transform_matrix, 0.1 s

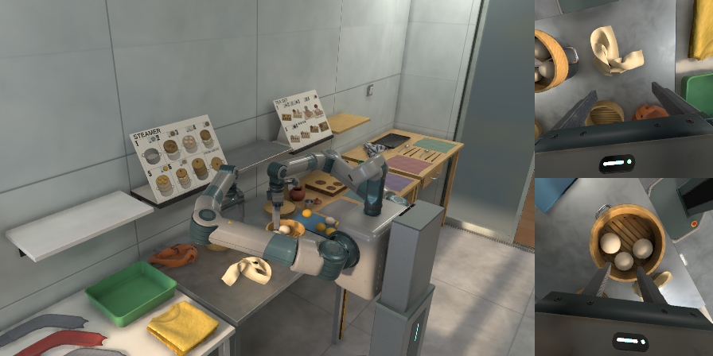R 528 -18 168, 0 0 -100, -73 68 0, 60. L 595 210 205, 0 0 -100, 0 100 0, 128. Base. Camera -549 1257 1126, 61 -68 -40, -74 -67 1
right matrix: -0.679 -0.734 0.002 0.528 -0.734 0.679 -0.003 -0.018 0.001 -0.004 -1.000 0.168; gripper: 0.060
left matrix: -1.000 -0.001 -0.002 0.595 -0.001 1.000 0.000 0.210 0.002 0.000 -1.000 0.205; gripper: 0.128
base: 0.000 0.000 0.000

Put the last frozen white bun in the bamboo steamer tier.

right matrix: -0.679 -0.734 0.000 0.528 -0.734 0.679 0.000 -0.019 0.000 0.000 -1.000 0.169
